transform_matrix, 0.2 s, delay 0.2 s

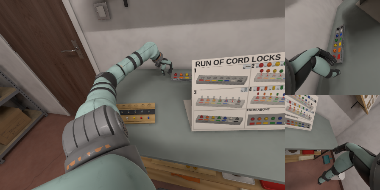R 428 -185 278, 0 0 -100, 100 0 0, 81, tips 13 -10 103, 18 89 104, 3 90 105. L 494 609 72, 0 1 -100, -100 2 0, 21, tips 12 -22 105, 20 -56 105, 5 -56 105. Base. Head 62 39. Camera 108 77 515, 26 68 -68, 88 -46 -13
right matrix: 0.000 1.000 -0.003 0.428 1.000 0.000 0.000 -0.185 0.000 -0.003 -1.000 0.278; gripper: 0.081; thumb: 0.013 -0.010 0.103; index: 0.018 0.089 0.104; middle: 0.003 0.090 0.105
left matrix: -0.025 -1.000 0.004 0.494 -1.000 0.025 0.010 0.609 -0.010 -0.004 -1.000 0.072; gripper: 0.021; thumb: 0.012 -0.022 0.105; index: 0.020 -0.056 0.105; middle: 0.005 -0.056 0.105
base: 0.000 0.000 0.000
head: 1.091 0.688

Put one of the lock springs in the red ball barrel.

right matrix: 0.000 1.000 -0.003 0.428 1.000 0.000 -0.001 -0.185 -0.001 -0.003 -1.000 0.278
left matrix: -0.028 -1.000 -0.001 0.391 -1.000 0.028 -0.001 0.596 0.001 0.001 -1.000 0.071; gripper: 0.020; thumb: 0.012 -0.023 0.105
head: 1.089 0.687
